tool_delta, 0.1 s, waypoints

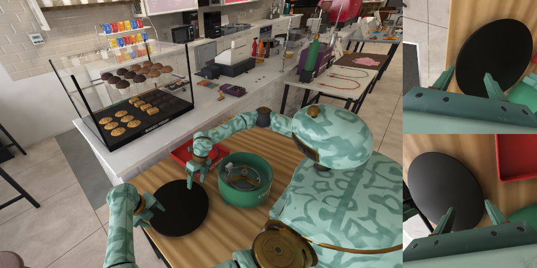R -80 669 539, -22 95 -22, 68 32 66, 68. L -239 670 387, 22 95 22, 68 -31 66, 69. Base. Camera 730, -5 59 80, 100 8 0

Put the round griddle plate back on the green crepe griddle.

R503506520500500500500 L501495519499500500500 B499500500
